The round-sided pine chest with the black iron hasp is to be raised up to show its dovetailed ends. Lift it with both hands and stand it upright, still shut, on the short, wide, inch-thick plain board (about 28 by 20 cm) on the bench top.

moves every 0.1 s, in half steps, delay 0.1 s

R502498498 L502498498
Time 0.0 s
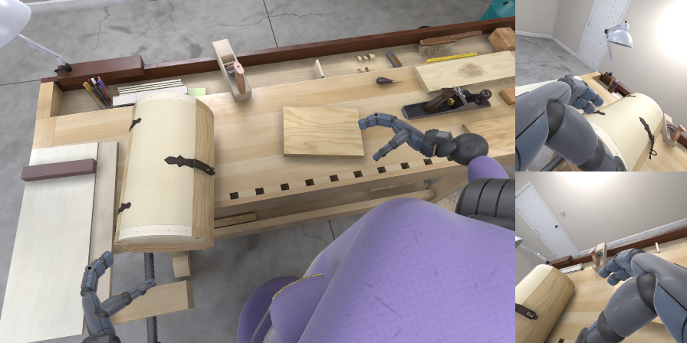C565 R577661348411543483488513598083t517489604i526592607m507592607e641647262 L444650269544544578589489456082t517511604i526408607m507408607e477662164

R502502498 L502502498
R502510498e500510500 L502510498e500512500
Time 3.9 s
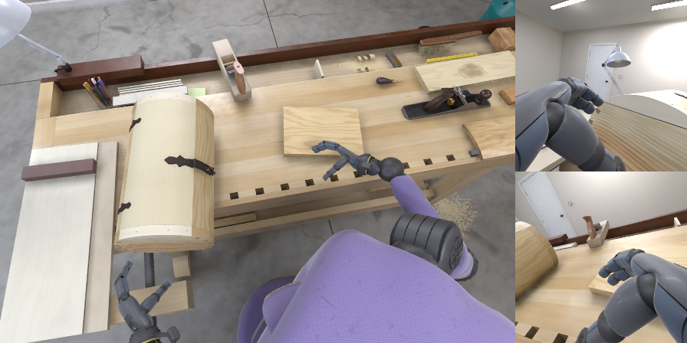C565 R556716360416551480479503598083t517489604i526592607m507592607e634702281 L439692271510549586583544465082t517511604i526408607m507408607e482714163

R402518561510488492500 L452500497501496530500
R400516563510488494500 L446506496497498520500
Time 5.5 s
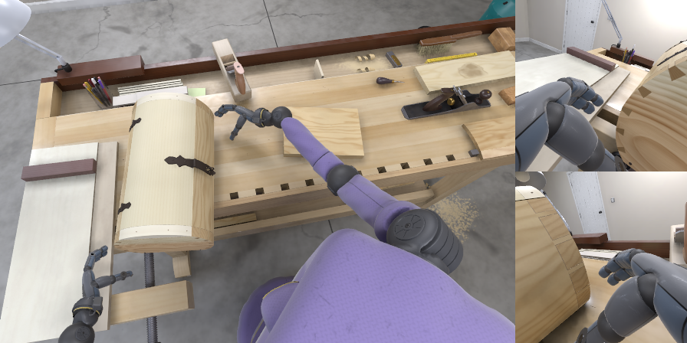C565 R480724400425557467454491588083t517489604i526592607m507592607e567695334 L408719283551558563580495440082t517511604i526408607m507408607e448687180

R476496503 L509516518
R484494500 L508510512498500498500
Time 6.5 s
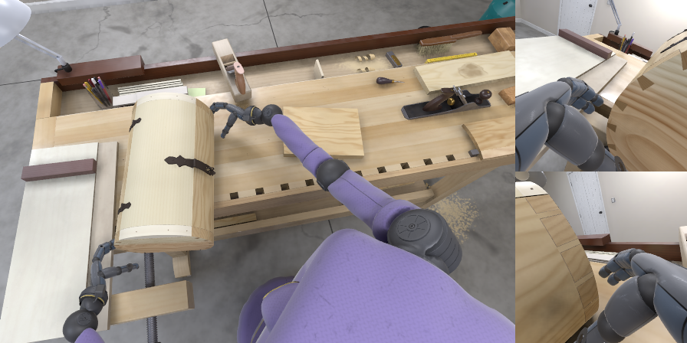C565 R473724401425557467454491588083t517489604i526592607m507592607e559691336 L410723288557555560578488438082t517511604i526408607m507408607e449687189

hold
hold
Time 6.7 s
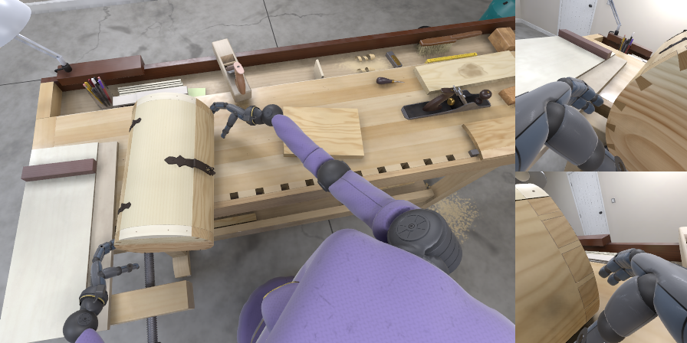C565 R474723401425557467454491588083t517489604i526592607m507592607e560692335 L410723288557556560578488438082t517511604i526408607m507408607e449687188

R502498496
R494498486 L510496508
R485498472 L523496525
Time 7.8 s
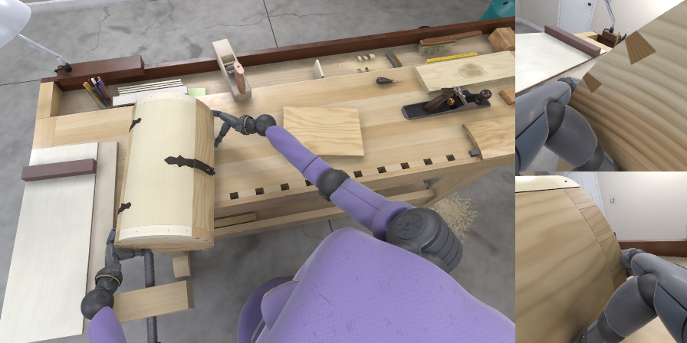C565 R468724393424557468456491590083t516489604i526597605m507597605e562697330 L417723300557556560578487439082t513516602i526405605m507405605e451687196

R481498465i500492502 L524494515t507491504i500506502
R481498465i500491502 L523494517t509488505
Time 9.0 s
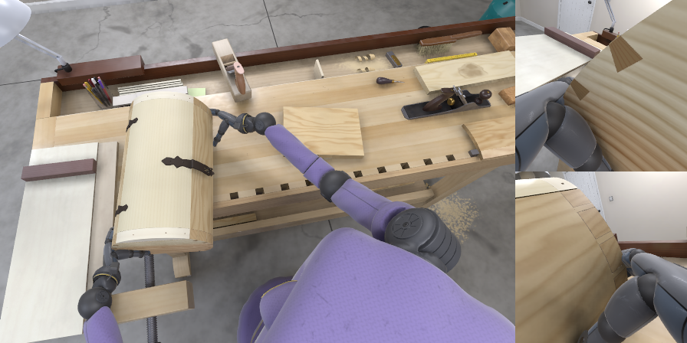C565 R467718391424556468457493590083t515488604i526597605m507597605e564698330 L417719300557557559578486439082t509518600i526403605m507403605e449685194

R481462467t506503501i500481504 L525442527t525472507i500517503
R479470467i500480504 L523448527t526472507i500519504
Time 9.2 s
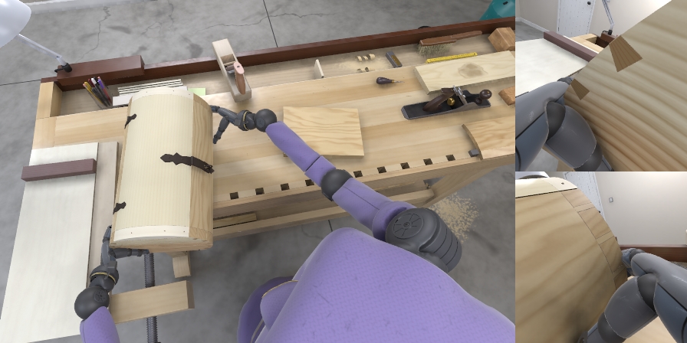C565 R468714391424556468457493590083t515488603i526597605m507597605e564698331 L418715300557557559578486439082t509517600i526403605m507403605e448684193

R479476467t506504501i500479504 L523456527t527472507i500520504
Rt506505502i500478504 L525464525t528471507i500521504
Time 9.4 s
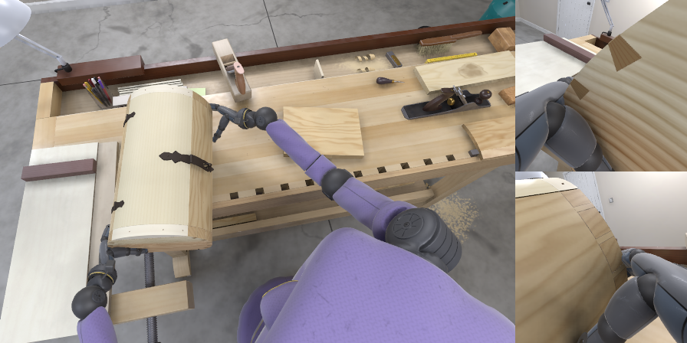C565 R468712391424556468457493590083t516488603i526596605m507596605e564698331 L418713300557557559578486439082t510518600i526403605m507403605e448683193

Rt506506502i500477504 Lt528470506
Rt506507502i500476504 Lt528470506i500522503
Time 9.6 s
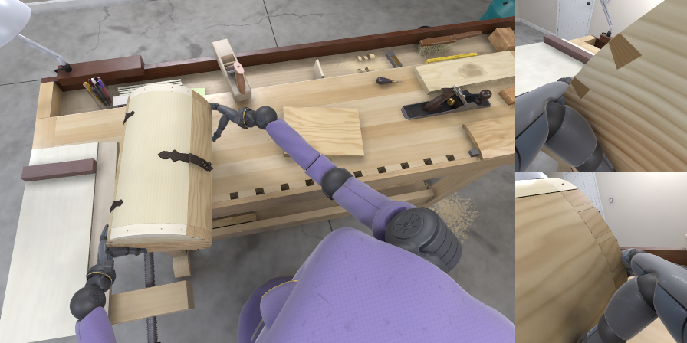C565 R468711391424556468457493590083t516487603i526596605m507596605e564698331 L418713300557557559577486438082t511518600i526403605m507403605e448683193

Rt506508503i500476504 Lt528470506i500523503
Rt506509503i500475504 Lt529470506i500525503
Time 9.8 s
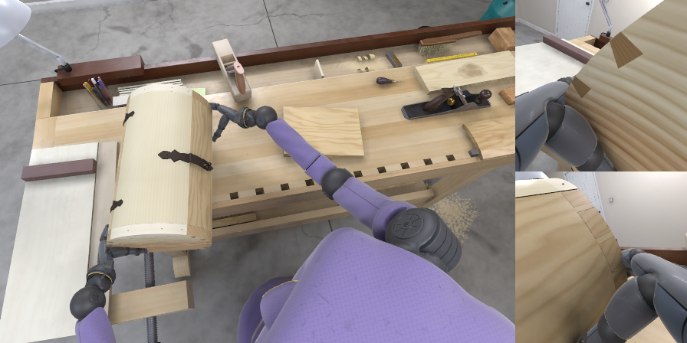C565 R468711391424556468457494590083t516488603i526596605m507596605e564698331 L418713300557557558577486438082t512518601i526403605m507403605e448683192

Ri500474504
Rt507510503i500473504 Li500526503
R487484470508494500500 L533466531t529469505i500527503
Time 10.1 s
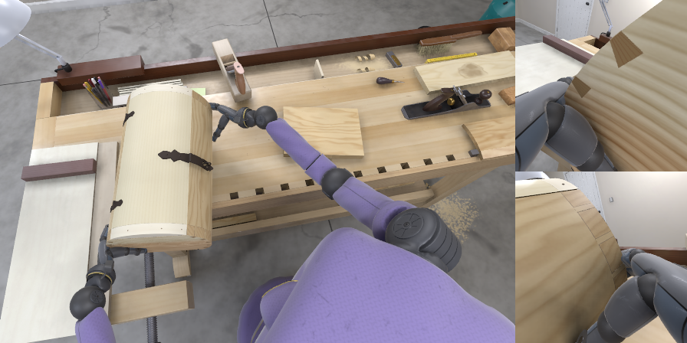C565 R468711391424556467457494590083t516488604i526596605m507596605e564697332 L418713299557558558577486438082t513518600i526403605m507403605e448683192

R499480472t507510503i500472504 L543460533i500528503
R515476476508496500500t507511503i500471503 L557456538506502498500t530468505i500529503
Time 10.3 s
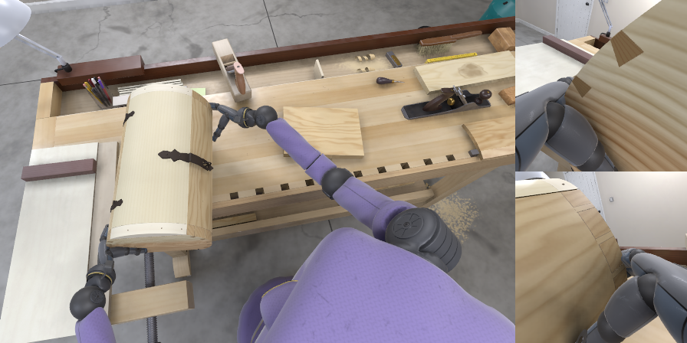C565 R468711391424557468457494590083t517488604i526596605m507596605e565697332 L418713300557558558577486438082t513518600i526403605m507404605e448683192

R531474477i500471503 L567454540
R547474481508496500500t507512503i500470503 L581454545506502498500t530467505i500530502
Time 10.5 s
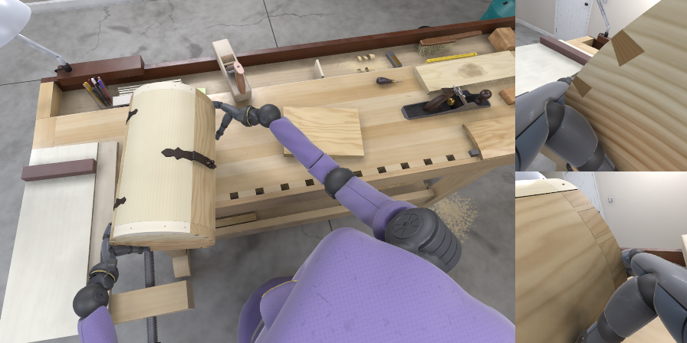C565 R472709392424557468457494590083t517488604i526595606m507595606e568698332 L421711301558557558577486437082t513519600i526404606m507404606e447683192

R558476486508498502500i500469503 L593452547508504498500t531466505i500530502
R570478488506498502500t506513504 L603454549506506498500i500531502
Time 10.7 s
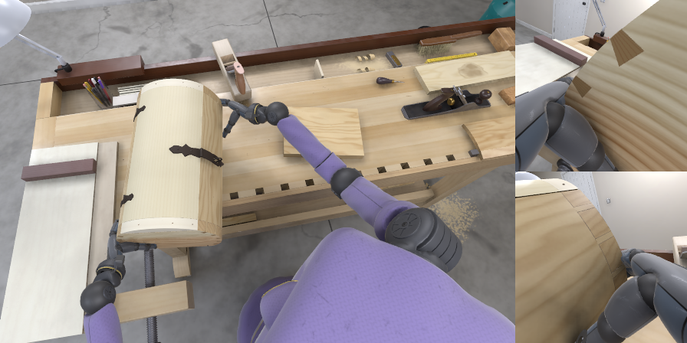C565 R478708393424557469458494591083t517488604i526596606m507595606e573699332 L426709303558558557576486437082t513519600i526404606m507404606e448683192

R580478490506500500500i500468503 L608456551506506498500i500532502
R584478493508500500500t506514504 L610458553t531465505
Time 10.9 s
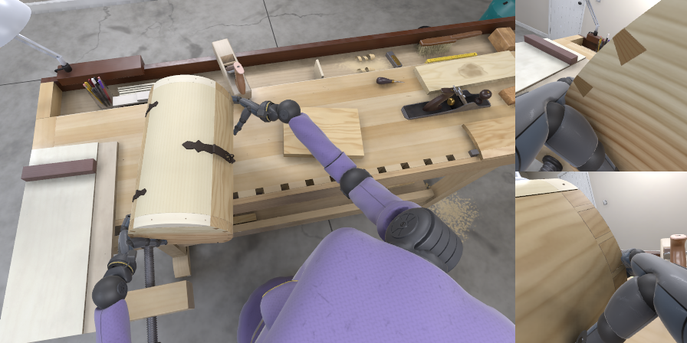C565 R488706395423557470460494591083t517488604i526595606m507595606e580700333 L434708306559558556575487435082t514519600i526405606m507405606e448684192

R586480495508500500500t506514504i500467502 L612458554506504496500i500532502
R584480495t507515504 L610458551506506496500i500533501e520502551
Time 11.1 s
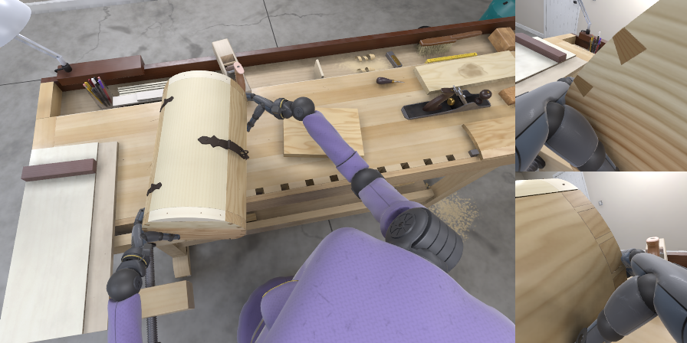C565 R498705398423557472462494592083t517488604i526595606m507595606e589700332 L443707309560558555574487434082t515520600i526405606m507405606e450685194

R584482497508500500500i500466502 L610460551506506496500e522502555
R586482499508500500500 L612460552506504496500i500533501e530504559
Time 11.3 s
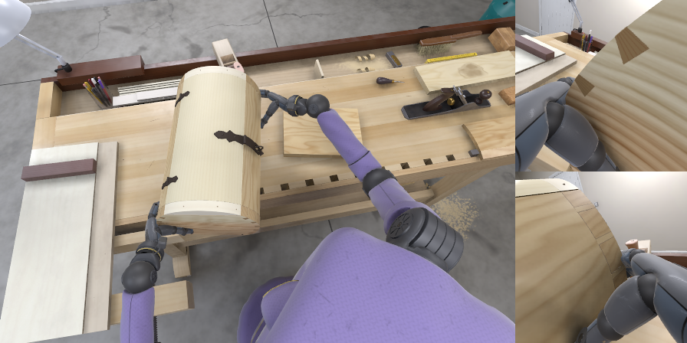C565 R509704400422557473463494593083t517488604i526595606m507595606e596699332 L452705313561558554572487432082t515520600i526405606m507405606e451686197

R586480499508500500500t506515504i500465502 L612462552506504496500t529464505i500534501e536504561
R586480501508500500500 L612462552506504496500i500534500
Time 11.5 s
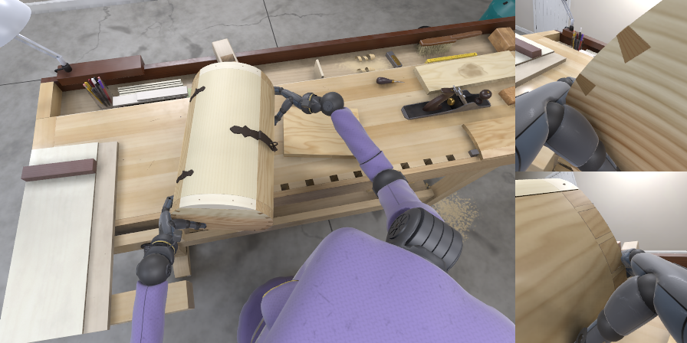C565 R520703403422557475465494594083t517488604i526595606m507595606e603698331 L461704316563558553571487430082t516520600i526406606m507406606e453687201

R586482501508500500500i500464501 L612464552506504496500t528464505i500534500
R584482503508500500500 L612464552506504496500i500534500
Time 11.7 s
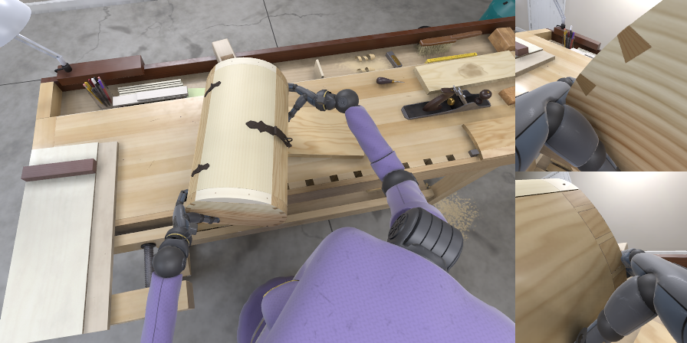C565 R531702405421557476467494594083t517488604i526595606m507595606e609697330 L470703320564558551569487429082t516521600i526406606m507406606e456688205

R586484505508500500500i500463501 L615466550504506496500i500534500
R586486507508500500500 L615466550504506496500t527463506i500534500e542482571
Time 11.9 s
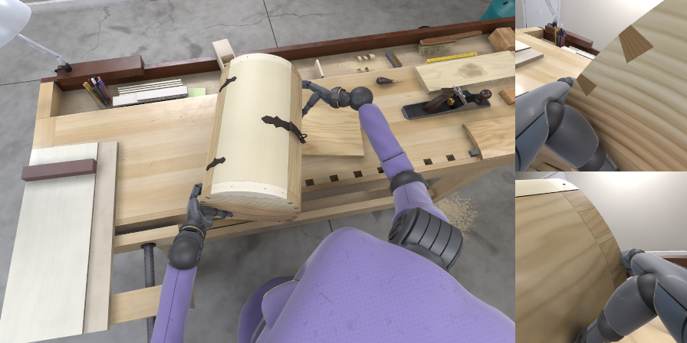C565 R542701408421557478469494595083t517488604i526595606m507594606e613696328 L480703325565557550568487428082t516521599i526407606m507407606e460689210

R586486507508500500500 L614468552504504496500e530462571
R586486509510500500500t506516504i500462500 L612470552506504496500t526463506e526450575
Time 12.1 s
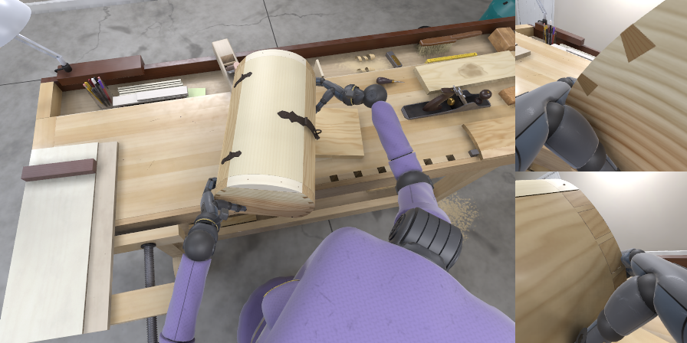C565 R553701411420557479471494596083t517488604i526594606m507594606e617694328 L489702329566558548566487426082t516522599i526407606m507407606e463688215

R584490509510500498500 L613474550506506496500i500534499e532446575
R584496509508500498500 L615480550504506496500t525463506e544444577
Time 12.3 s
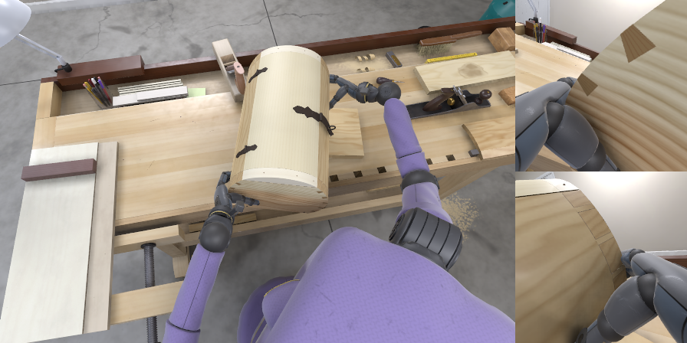C565 R564701414420557481473494596083t517488604i526594606m507594606e620693328 L498702333566558548565487425082t516522599i526407606m507407606e464683221

R584504511508500500500 L615486550504506496500e558450578
R568512506508500500500 L601494543i500535499e566472564
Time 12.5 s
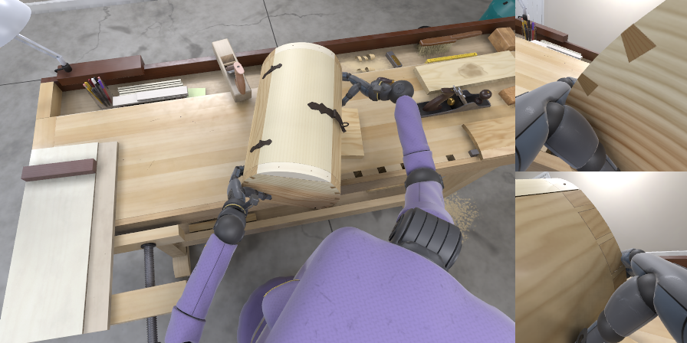C565 R575702417420557483475494597083t517488604i526594606m507594606e622691328 L507703338567558546563488423082t516522599i526407606m507407606e466678227

R548516501i500462499 L583500535504504496500t524463506
R524518495510496498500 L565504524
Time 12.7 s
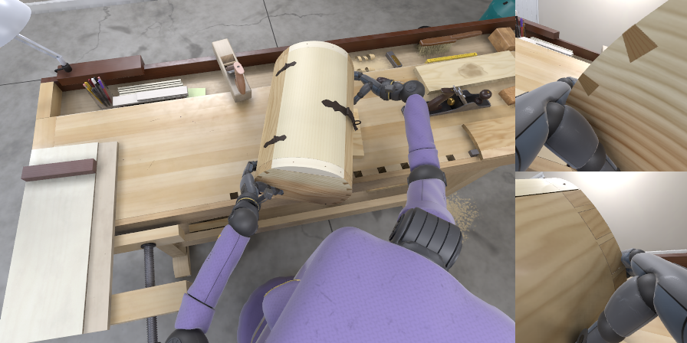C565 R584705420419556484478495597083t516489604i526594606m507594606e622689330 L515705342568558545562488422082t516522599i526407606m507407606e471676233

R508518490 L551506518t524463506
R496518486i500462499 L544504513
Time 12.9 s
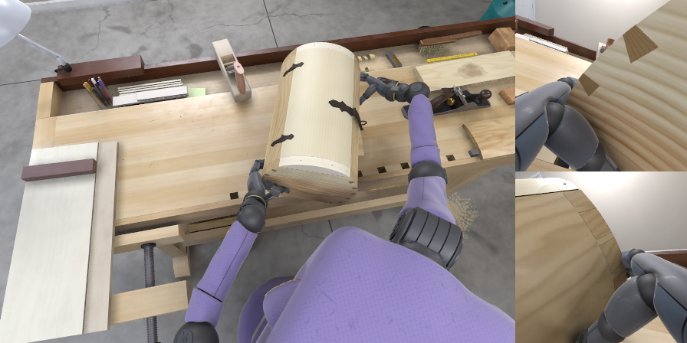C565 R589708422419557485478494597083t516489604i526594606m507594606e622687331 L519708344568558544561488422082t516521600i526407606m507407606e475676235

R490514486t508515503 L538500511504500494500
R486512486 L536494509t524463506
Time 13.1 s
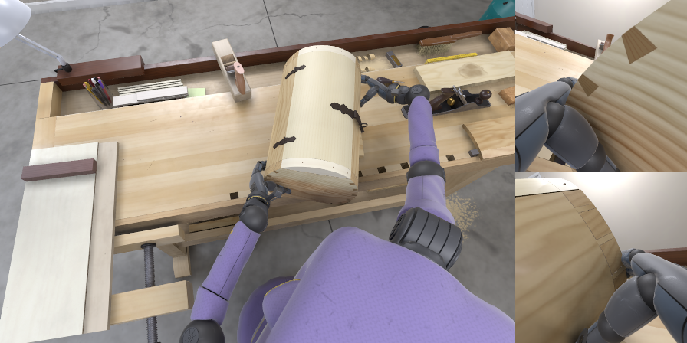C565 R591711422419557486479494597083t516489604i526594606m507594606e621687332 L520712345568558544561488422082t516521600i526407606m507407606e478678235

R485508484 L534492507
R485504484 L532490507
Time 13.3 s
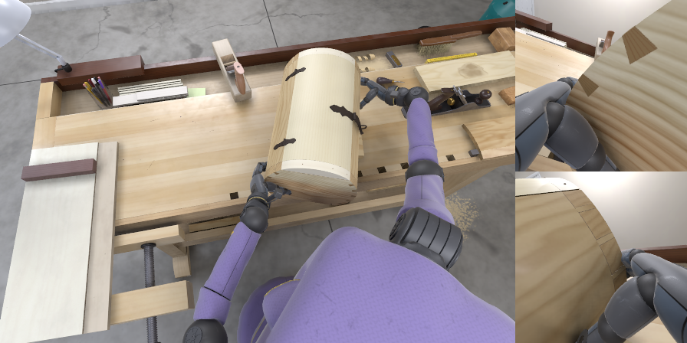C565 R591714422419557486479494597083t516489604i526594606m507594606e620687333 L521715345569558544561488422082t516521600i526407606m507407606e479679235

R486502486 L528488507t523463506i500536499
R486502486t509515503 L526488507i500536500
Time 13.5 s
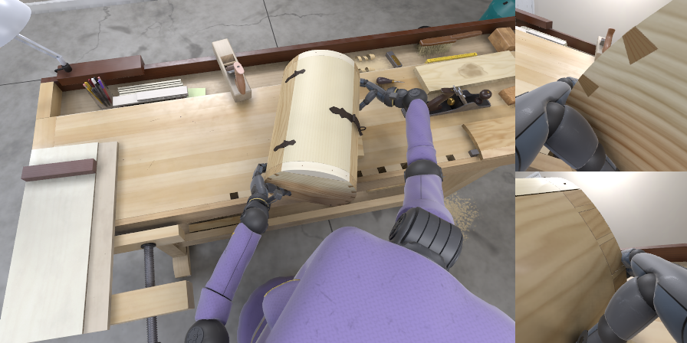C565 R591715422419557486478493597083t516489604i526594606m507594606e619687333 L521716345569558544561488422082t515521600i526407606m507407606e480680235

R488506488t509515504 L526490507t523464506
R488510488 L524490509
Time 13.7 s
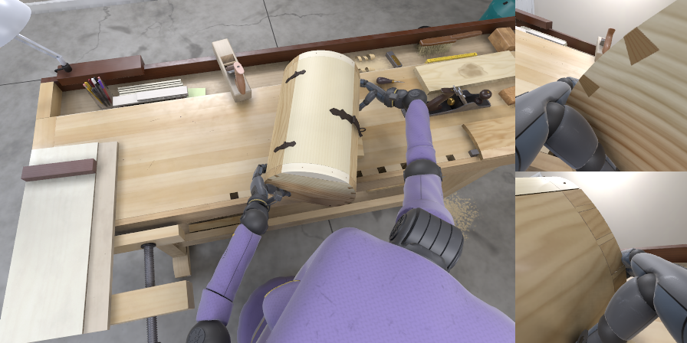C565 R591716422419557486478492597083t516489604i526593606m507593606e619687333 L521717344569557545561489421082t515520600i526407606m507407606e480681235

R490514490 L524492509t523464506
R490514490 L524494509i500537499
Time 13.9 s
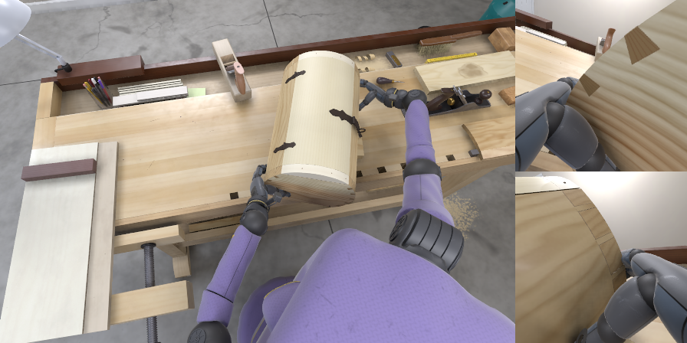C565 R591716422419557487478491597083t517489604i526593606m507593606e618687334 L521718344569557545561489421082t515520600i526407606m507407606e481681235

Ri500463499
R490514488t506516504 Li500536499
